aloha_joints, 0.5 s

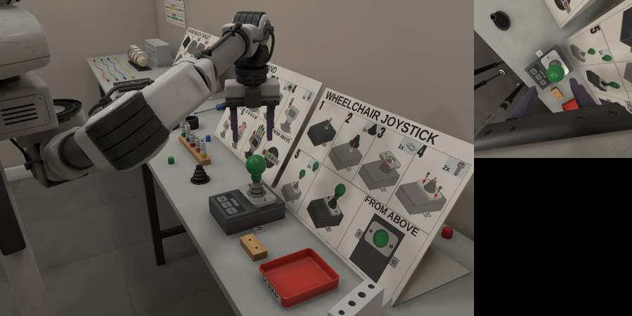R joints 87 112 -69 110 119 -101 152, 608 -180 204, -1 1 -100, 84 -54 -1, 64. Torso joints 515. Base. Camera 124 -840 541, 50 75 -43, 82 -57 -4
[1.519, 1.953, -1.200, 1.913, 2.075, -1.764, 2.657, 0.58, 0.515, 0.000, 0.000, 0.000]

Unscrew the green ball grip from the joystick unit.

[1.505, 1.955, -1.225, 1.904, 2.057, -1.750, 2.831, 0.58, 0.516, 0.000, 0.000, 0.000]
